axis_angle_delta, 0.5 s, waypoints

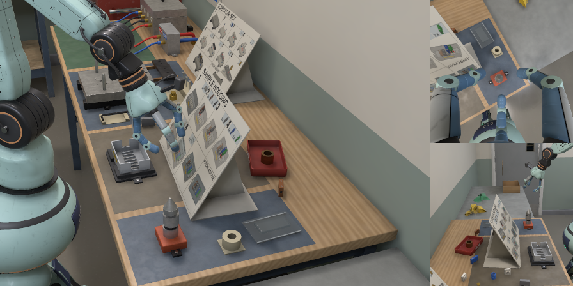R 309 -176 1146, 43 -24 -87, -75 -63 -20, 62, tips 0 -39 146, 34 19 147, -34 20 146. Base. Camera 120 -1218 1784, 23 82 -52, 97 -25 3

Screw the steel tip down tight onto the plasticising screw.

done
